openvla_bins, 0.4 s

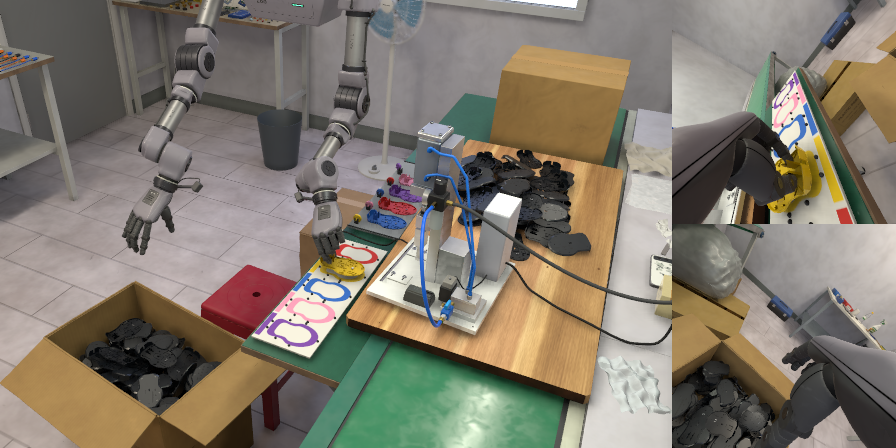R -482 40 1625, -11 81 57, -52 45 -73, 96, tips 15 -12 123, 26 105 124, 5 106 125, -16 106 122, -40 102 103. L -11 84 1578, 32 88 35, 20 -43 88, 5, tips 15 -31 124, 21 -59 126, 5 -44 68, -12 -41 60, -27 -39 54. Base. Camera 963, 2 -84 -53

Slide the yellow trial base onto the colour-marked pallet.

128 128 128 128 128 128 255 128 128 128 128 128 128 128 128 128 128 128 128 128 128 128 128 135 133 129 135 128 0 128 128 128 128 128 128 128 128 128 128 128 128 128 128 128 128 128 128
